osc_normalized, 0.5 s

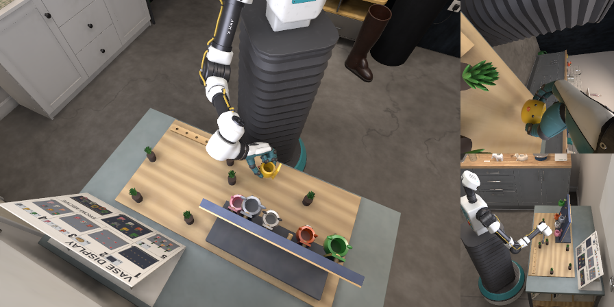R 456 -208 83, 50 37 -78, -59 81 1, 47, tips 15 13 125, 24 75 125, 7 75 125, -10 41 57, -21 41 52. Base. Camera 843 -423 914, -49 11 -86, 23 97 -1

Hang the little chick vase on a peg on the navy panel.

[0.370, 0.016, 0.231, -0.055, 0.096, -0.567, 0.34, 0.000, 0.000, 0.000, 0.000, 0.000, 0.000, 0.000, 0.000, 0.000, 0.003, 0.015, -0.008, -0.003, 0.006, -0.011, 0.000, 0.000, 0.000]
